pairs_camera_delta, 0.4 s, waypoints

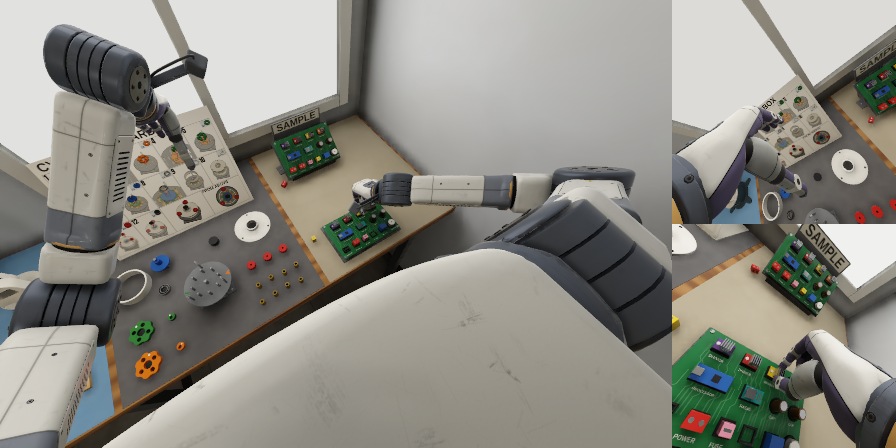R 77 -49 783, 0 52 86, -48 -75 45, 2, tips 15 33 124, 16 56 125, 7 45 63, -10 43 56, -22 41 51. L -312 -158 506, 0 52 86, 53 73 -44, 96, tips 15 12 123, 21 -106 124, 4 -106 125, -13 -107 122, -28 -104 102. Base. Camera 688, 0 -52 -86

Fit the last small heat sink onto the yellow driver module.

R: position x=+0 y=+0 z=-1 rotation rx=+0.0 ry=+0.0 rz=-0.1 grip=+6 thumb thumb_x=+0 thumb_y=-3 thumb_z=+0 index index_x=+0 index_y=+3 index_z=+0 middle middle_x=+0 middle_y=+0 middle_z=+0 ring ring_x=+0 ring_y=+0 ring_z=+1 little little_x=+1 little_y=-1 little_z=+0 | L: position x=+0 y=+1 z=+0 | base forward=+0 left=-1 turn_left=+0.0
